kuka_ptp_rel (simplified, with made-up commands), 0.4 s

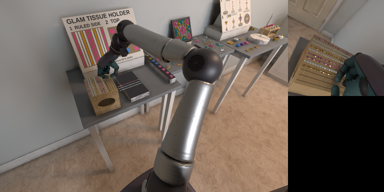R joints 55 42 68 72 -8 74 -67, 567 -49 147, -1 -6 -100, 34 94 -6, 0, tips 18 36 107, 18 58 108, 7 43 74, -10 40 66, -21 39 59. Torso joints 490. Base. Camera 11 109 578, 59 -38 -71, -54 -84 0

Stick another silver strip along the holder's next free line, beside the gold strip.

PTP_REL {A1 7.30, A2 -7.45, A3 -3.54, A4 8.61, A5 3.43, A6 -15.07, A7 13.45}
